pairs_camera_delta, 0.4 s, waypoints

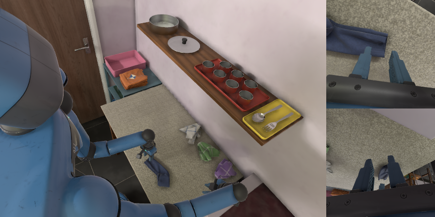R 232 430 994, -41 33 85, -43 76 -50, 29. L -91 300 1175, -5 68 73, -73 -53 44, 37. Base. Camera 1147, 7 -66 -75

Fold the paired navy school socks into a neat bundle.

R: position x=-1 y=+0 z=+1 rotation rx=-0.1 ry=+0.0 rz=+0.0 | L: position x=-4 y=+31 z=+34 rotation rx=-0.7 ry=+0.4 rz=-0.5 | base forward=+0 left=+0 turn_left=+0.0
